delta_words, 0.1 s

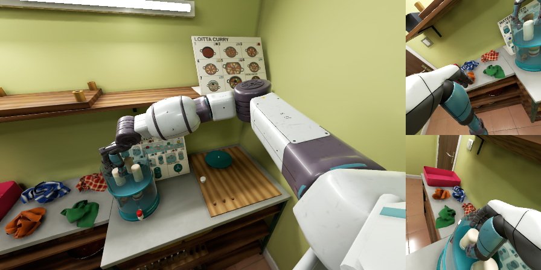R -388 479 487, -6 99 -9, -85 -1 53, 48, tips 21 24 153, 34 92 154, 9 92 154. L -588 474 131, 0 100 0, 55 0 -84, 119, tips 21 13 152, 30 -130 154, 6 -130 154. Base. Head -33 31. Camera 761, 0 52 86, 100 0 0

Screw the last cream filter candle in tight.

R right 1 down 1 close 1t500501500i500500500m500499500 L down 1 B500500500
